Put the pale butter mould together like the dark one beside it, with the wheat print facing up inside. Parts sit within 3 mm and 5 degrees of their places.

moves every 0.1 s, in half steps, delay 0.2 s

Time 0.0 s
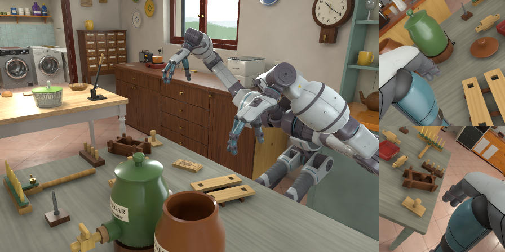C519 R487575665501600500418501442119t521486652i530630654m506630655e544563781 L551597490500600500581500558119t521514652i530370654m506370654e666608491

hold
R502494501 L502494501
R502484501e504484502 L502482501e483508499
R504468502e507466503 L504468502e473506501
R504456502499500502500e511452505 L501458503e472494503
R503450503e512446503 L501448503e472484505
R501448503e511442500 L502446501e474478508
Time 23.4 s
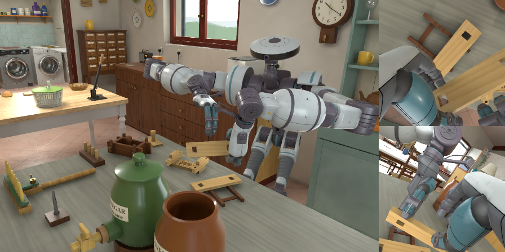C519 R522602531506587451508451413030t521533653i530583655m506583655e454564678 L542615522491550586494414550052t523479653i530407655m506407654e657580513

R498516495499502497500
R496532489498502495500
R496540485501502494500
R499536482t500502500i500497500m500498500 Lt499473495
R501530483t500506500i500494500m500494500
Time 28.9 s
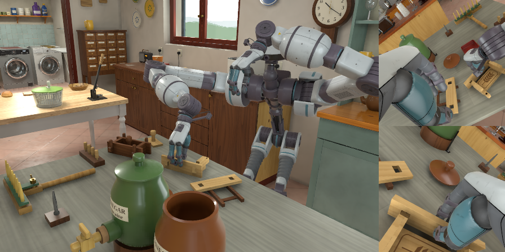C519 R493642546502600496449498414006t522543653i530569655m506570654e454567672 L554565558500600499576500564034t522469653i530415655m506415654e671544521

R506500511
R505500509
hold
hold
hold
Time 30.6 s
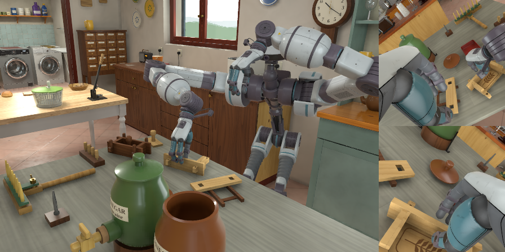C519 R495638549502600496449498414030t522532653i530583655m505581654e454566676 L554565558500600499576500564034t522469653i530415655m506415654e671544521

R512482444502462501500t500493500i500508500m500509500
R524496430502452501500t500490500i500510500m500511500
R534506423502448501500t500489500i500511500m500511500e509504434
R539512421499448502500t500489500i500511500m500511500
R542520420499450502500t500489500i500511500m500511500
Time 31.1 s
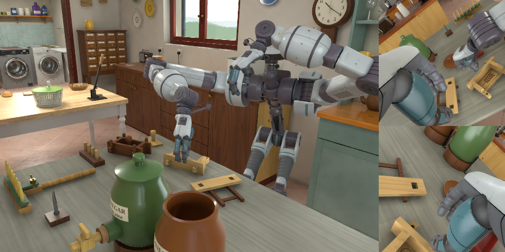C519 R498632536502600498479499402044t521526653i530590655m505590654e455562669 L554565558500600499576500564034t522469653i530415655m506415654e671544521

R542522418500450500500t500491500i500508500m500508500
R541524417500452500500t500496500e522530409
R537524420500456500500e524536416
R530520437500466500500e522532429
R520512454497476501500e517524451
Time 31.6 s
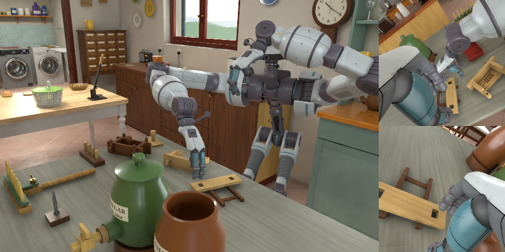C519 R509637514501600501525500403069t521513653i530603655m505603654e460566647 L554565558500600499576500564034t522469653i530415655m506415654e671544521

R510510478497488501500
hold
R499498502500500500500
hold
hold
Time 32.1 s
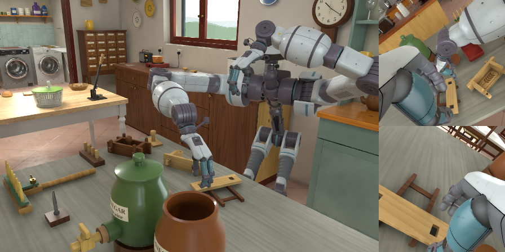C519 R513640506501600500540500408069t521513653i530603655m505603654e464571635 L554565558500600499576500564034t522469653i530415655m506415654e671544521

R499516497
R498532499t500503500i500499500m501498500
R500538500t500506500i500496500m501495500
R500532500t500506500m500495500
R500520500i500495500m500495500
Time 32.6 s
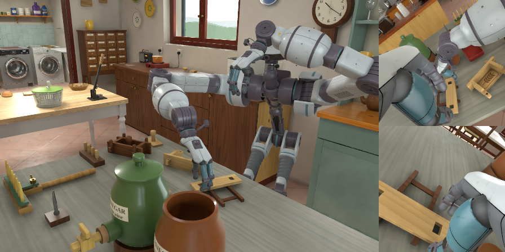C519 R513644506501600500540500408067t521514653i530602655m506602654e464572635 L554565558500600499576500564034t522469653i530415655m506415654e671544521

Rt500504500i500495500m500495500
Ri500495500m500495500
Rt500499500i500494500m499500500
Rt500503499i500497499m500499499
Rt501514498i500492498m500496499
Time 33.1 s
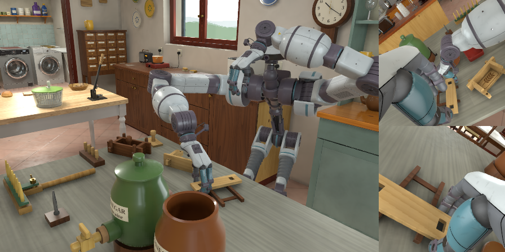C519 R513648506501600500540500408056t521519653i530595655m506595655e464574634 L554565558500600499576500564034t522469653i530415655m506415654e671544521

Rt502525496i500487497m501492498
Rt502527495i500484497m500492498
R499496502498500499500t502527495i500483497m500491498 L498502499503500499500t500498500i500502500m500501500
R499476506496502498500m500490498 L491514490508492492500t500497499i500503499m499500500
R498456514495504498500 L484526478513482486500t500493499i500505499m500501500
R495442541485510495500e473482571 L473540466520474480500t500499500i499500500m500501500e454500500
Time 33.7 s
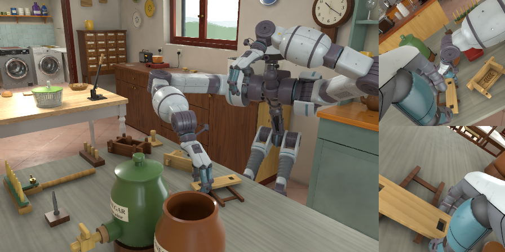C519 R513647506501600500540500408052t522521653i530594654m506594654e464574635 L554566558500600500576500564033t522469653i530415655m506415654e671544521

R493436571474518491500e457488617 L468550458526468476500i500499500e446506498
R492428593464522487500e455494648 L465556454530464476500e446520494
R494424602460524487500e463508659 L464558453532464477500t500502500e449526493
R498428600461522489500e471528651 L467560451533462480500
R501434588465520491500e483542632 L469560447535462480500e474522495
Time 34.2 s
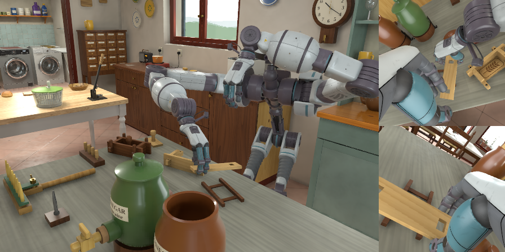C519 R511632519505598480527480406052t522521653i530593654m506594654e456570658 L548577550515596523556472578029t522466653i530417654m506416654e659547520

R501450568473516492500 L469562445536462483500e461548489
R499464548480512496500 L471560448536462487500e464560487
R498486523490506498500 L471568448537462490500
L473562447538464493500
L476562450537464496500
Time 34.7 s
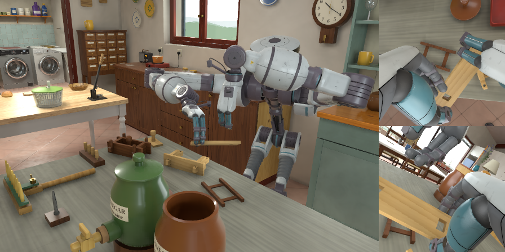C519 R511615539506587451509451413052t521521653i530593654m506594654e452578690 L539592538516578560520438576030t521467653i530417654m506416654e648558517

L478556455535466500500
L483544469528474501500
L489530480519482502500
L493514490508490501500
hold
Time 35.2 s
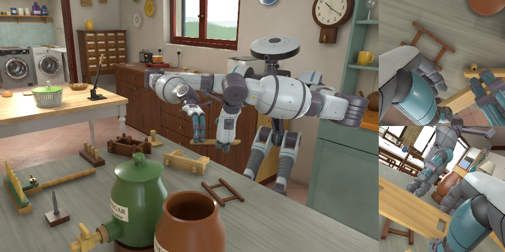C519 R511615539506587450508450414052t521521653i530593654m506594654e452579691 L532607526494552585496414552030t521467653i530417654m506416654e646576515

L500500500
hold
L501502503
L496510520499502502500e504496500
L492518538497502503500t500499500m500501500e507502499
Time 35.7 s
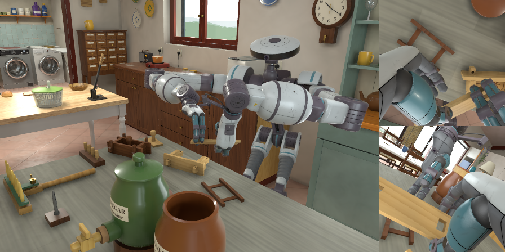C519 R511615539506587450508450414052t521521653i530593654m506594654e452579691 L531608525491550586495413550030t521467653i530417654m506416654e646577515

L494520543497502501500t500496500i500503500m500504500e501512498
L497520538e503510499
L497512521t500496500i500503500m500504500
Lt500497500i500504500m500504500
L500502500t500497500m500504500
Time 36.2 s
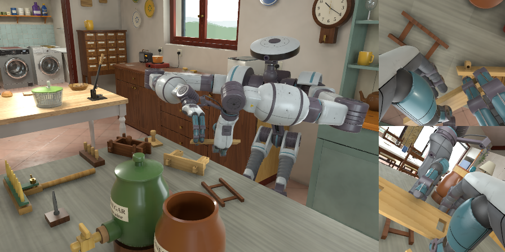C519 R511615539506587450508450414052t521521653i530593654m506594654e452579691 L530613533492551586497414551025t522465653i530419654m506419654e647578514

Lt500497500i500504500m500504500
Lt500497500i500504500m500504500
Lt500497500i500504500m500504500
Lt500497500i500504500m500504500
Lt499496500i500504500m500505500
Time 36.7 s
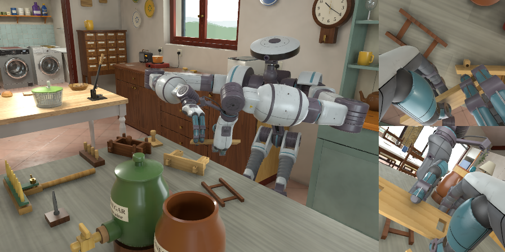C519 R511615539506587450508450414052t521521653i530593654m506594654e452579691 L530613534492551586497414551015t522460653i530425654m506425654e647578514

Rt502520497i499488498m500493499 Lt499501500i500504500m500499500
Rt501507500i500496500m500498500 Lt500499500i500499500m500501500
Rt500499500i500501500m500501500 Lt501490497i500505498m500503498
Lt502480493i499511495m500507497
Ri500501500m500501500 Lt503475491i499516494m500509496
Rt500500499i500501500m500501500
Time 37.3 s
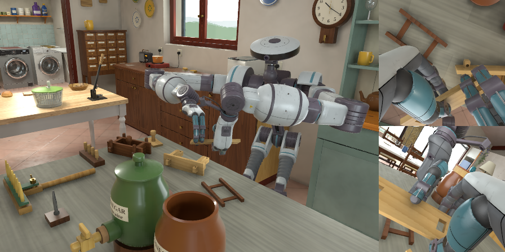C519 R511615539506587450508450414055t521519654i530594655m506594654e452579691 L530613534492551586497414551009t522458653i530428654m506428655e647578514

Rt500498500i500503500m500503500 Lm501509496
Rt500494500i500507500m500507500
R500496504t500493500i500507500
R495478515500502500500t500496500
R484462526502502501500t500504500i500497500m500498500 L500498504
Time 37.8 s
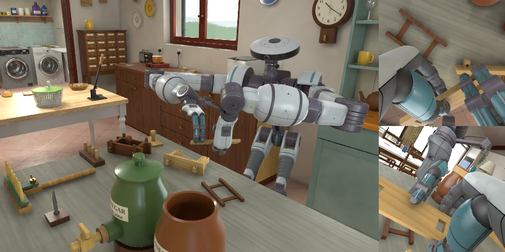C519 R511615539506587450508450414065t521515653i530600655m506600654e452579691 L530613534492551586497414551006t522456653i529429654m506429654e647578514

R455470528506504501500t500509500i500493500m500493500 L502496521489506500500
R422494525511508500500t500512500i500490500m500490500 L501496542478512499500
R394512521515512500500t500511500i500489500m500489500e505498539 L496504564467520501500
R380522519518514499500t500510500i500489500m500489500e504502535 L490514577458524501500
R375526517518514499500t500509500i500493500m500490500e503502528 L487524584454526501500
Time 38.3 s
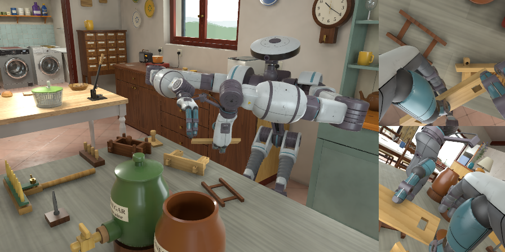C519 R498610546503589455504455411052t521522653i530594655m506594654e453575701 L530614540497560580500420560006t522456653i529429654m506429654e645574515

R375524517517514501500t500503500i500495500m500495500e503504519 L482532586455526504500
R375526517517516501500t500502500i500496500m500497500 L477538582453528508500
R376526518518516499500t500499500i500499500m500499500 L474544578454528510500
R375526515518514499500t500506499i500496499m500497500 L469546571455526513500
R375526515518514499500t500501500i500499500m500499500 L463550565457526514500e431476527
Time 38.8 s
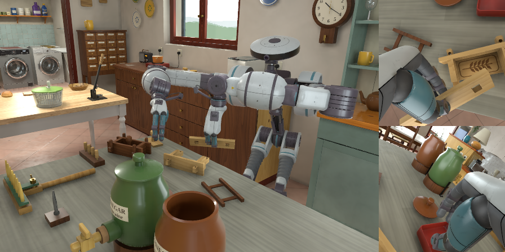C519 R468616551499595468493468405033t521531653i530584655m506583654e454576706 L527622559510586550519449584006t522456653i529429654m506429654e636566518

R375524515518516499500t500501500i500499500 L455550552459526515500e428480530
R375526517518516499500t501507499i500495499m500498499 L453546538462524516500e436492526
R375526517516514498500t500501500i500501500m500501500 L460538522471518516500e452500520
R377528516516514498500i500501500e495502467 L470526509480512511500
R382524514516514498500i500503501 L484512502490506507500
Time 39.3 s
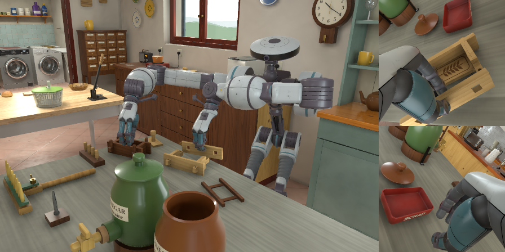C519 R430625557499599486478486403023t522536653i530579654m506581654e453575701 L514637573504600507546492588006t522456653i529429654m506429654e615561526

R391528515516514498500
R410516511511510500500
R438512508508508501500
R470506504
R491502500502502501500
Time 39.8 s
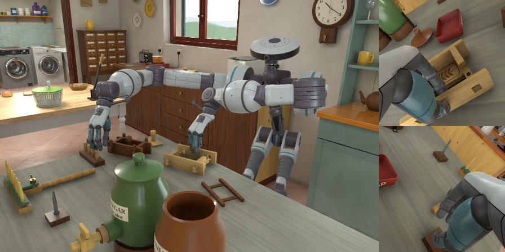C519 R404630561501600498469499405028t522534653i530582655m506582654e452575692 L511639573500600500549500587006t522456653i529429654m506429654e613561527

hold
hold
R501512498499500502500 L493504490496502500500t502478492i500514494m500508497
R500524500498500504500t500501500i500497500m500499500 L488508484493504501500t501480493i500513495m500507497
R499530502t500505500i500494500m500495500 L487506481495504502500t501481493i500512495
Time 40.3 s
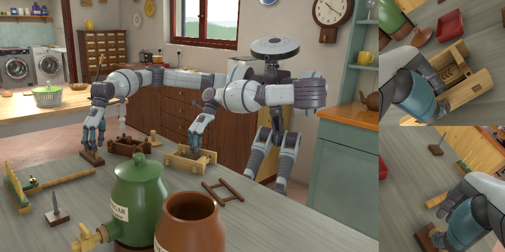C519 R400631561501600500467501406028t522534653i530582655m506582654e452575690 L511639573500600500550500587006t522456653i529429654m506429654e613562527

R500526500i500494500 L488502482t501482494m501506497
R503514499i500494500m500495500 L486500477t501483494i500511496e503500499
Rt500503500i500494500m500495500 L486500472e505498498
R500500500t500503500i500494499m500495500 L487500475t501484494e505498498
Rt500504500i500493499m500495500 L487500479
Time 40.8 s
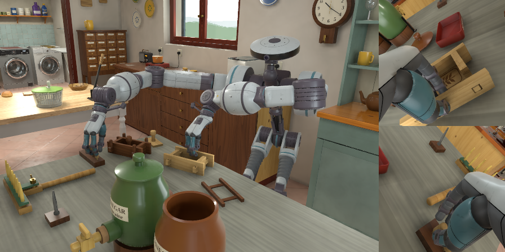C519 R400637561500600500467500406018t522539653i530576655m506577654e452576690 L508640568499600497551503586007t521456653i530429654m506429654e613562526

Rt500504500i500494500m500495500 L491500485t501485495i500511496
Rt500504500m500495500 L494500489
Rt499500500i500499500m500499500 L496500494
Rt500506498i499497498m500498499 Li499510496
Rt501513496i499493497m501497498
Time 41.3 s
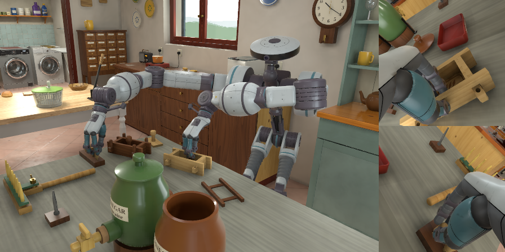C519 R400637561500600500467500406006t522542653i530567655m506571655e452576690 L505640563499600497551503586007t522456652i530429654m506429654e614562526

Rt502518494i499491496m501495497
R500496500t501516495m501494497 Lt501488496i500507497m500504498
R500478500t501515495i500491496m500492496 L500498500t500496499i500503499m500501499
R506462501t500509497i500495498m500493497 Lt500501500i501500500m500499500
R532462497i500496499 L501496498i500499500
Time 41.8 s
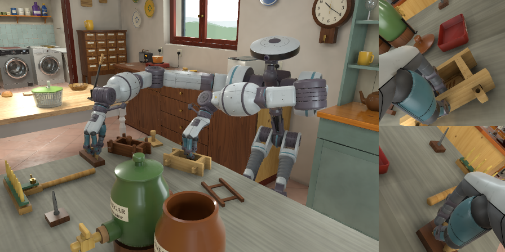C519 R400637561500600500467500406002t522545652i529565653m506572655e452576690 L505640563499600497551503586007t522456652i530429654m506429654e614562526

R560474492503500499500t500509497e501496513 Lt500501500m500499500
R591480487503500497500t500510497 L500498500i500499500m500499500
R610480483503500497500t500512497i500496499m501492497 Lt500502500i500497500m500497500
R618476484505500498500t501513496i500495498 Lt500507500i500492500m500492500
R621474483506500496500t501515495i499494497m501491496 L500496500t500511500i500490500m500489500
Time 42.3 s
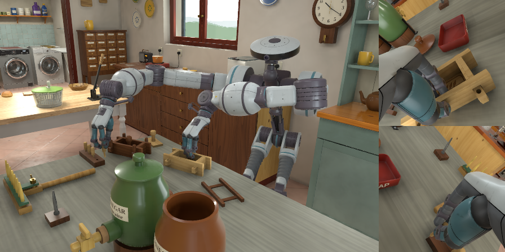C519 R412629560501600501467501406001t522546652i530563653m505571655e452574693 L505640563499600497551503586011t522459653i530428654m506427654e614562526

R621478483t501515495m501489496e501486492 L502478501t500508500i500492500
R622480481504500495500m501489495e501488483 L505460498t500501500i500499500m500499500
R623484484504500495500i500494498e502484477 L522458485500504500500t500501500i500498500m500499500
R624490482504498495500e501484472 L543464471501510498500i500497500m500498500
R619500482504498495500 L569474456503516499500
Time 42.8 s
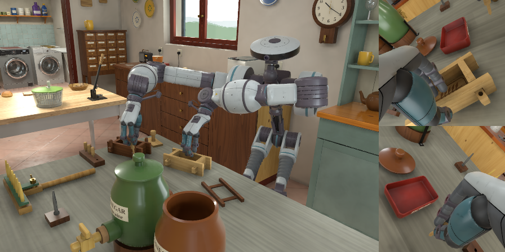C519 R445623555503600504466505406000t522546652i529563653m505572655e453569692 L505635563499600497551503586031t521468653i530418654m506417654e615560526

R608508482506500496500 L585482446504520502500e625496463
R584510487 L595488439503520499500e640500465
R559510491 L594484441503520499500e638506475
R528506497 L585484446503520499500e632508484
R508502501502500496500 L576488452503518499500e617508492
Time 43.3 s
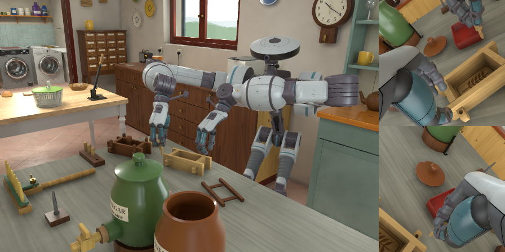C519 R474623551505600508467509406000t522546653i530562653m506571655e454565684 L524629551499600498563502577034t521469653i530415654m506415654e642557518

L558490462503514499500e590508498
L542494475503510499500e563506501
Rt500515495i499496499m501489495 L520496485
hold
hold
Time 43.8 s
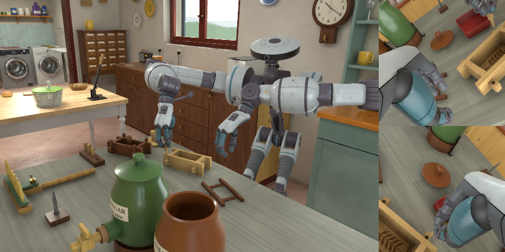C519 R478624551506599509467511406000t522546653i530562653m506571655e454565683 L543626540499600500574501567034t521469653i530415654m506415654e671559516

hold
R503512503497500503500 L500500500
R507522505493500506500
R508524506493500506500
R505520504
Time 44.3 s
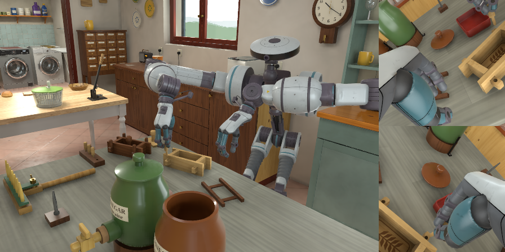C519 R478624551506600508467509406000t522546653i529562654m505571655e454565683 L543625539499600500574500567034t521469653i530415654m506415654e672559516

R501516503497498501500 L500500500
R501516503
R503516503
R503518503497502501500
R503516503494502504500t499515495i500496498m501488494
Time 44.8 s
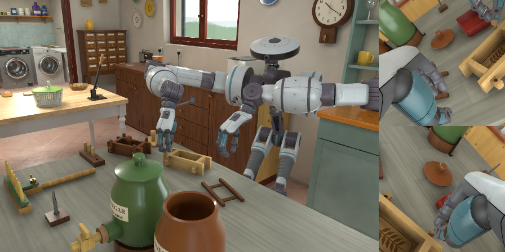C519 R479630552503600504467505406000t522546653i529562654m505571655e453567686 L543625539499600500574500567034t521469653i530415654m506415654e672559516

R504514506490500507500
R504510506488500508500
R502510505489500506500
R503506503
hold
